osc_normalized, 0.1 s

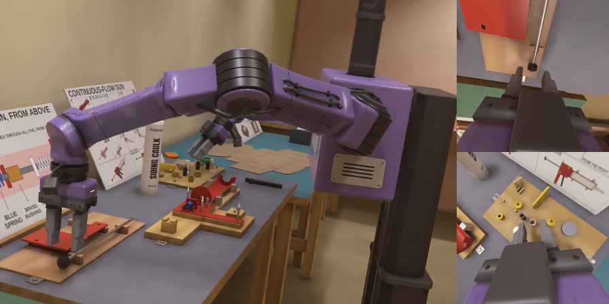R 475 -498 69, 54 41 -74, 61 -79 0, 30. L 590 354 62, 0 0 -100, -98 19 0, 41. Base. Camera 228 1367 492, 7 -98 -21, -99 -10 12

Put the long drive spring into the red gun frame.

[0.015, 0.009, -0.009, -0.011, 0.005, 0.073, 0.36, 0.000, 0.000, 0.000, 0.000, 0.000, 0.000, 0.12, 0.000, 0.000, 0.000]
